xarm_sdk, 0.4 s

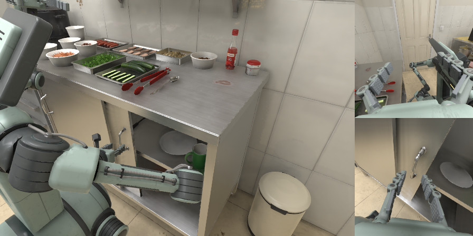R 409 0 655, 80 41 -43, 46 -89 0, 45. L 351 112 1209, -13 -99 -7, -98 12 17, 116. Camera -22 -610 1273, 70 46 -55, 55 -83 1
right.set_servo_cartesian([409.0, -0.3, 654.9, 179.9, -64.7, 27.3])
right.set_gripper_position(328)
left.set_servo_cartesian([350.8, 111.7, 1208.7, 111.6, -79.3, -28.9])
left.set_gripper_position(850)

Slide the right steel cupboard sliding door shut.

right.set_servo_cartesian([413.5, 4.9, 653.5, 180.4, -64.6, 27.4])
left.set_servo_cartesian([350.8, 111.5, 1208.6, 111.6, -79.3, -28.9])
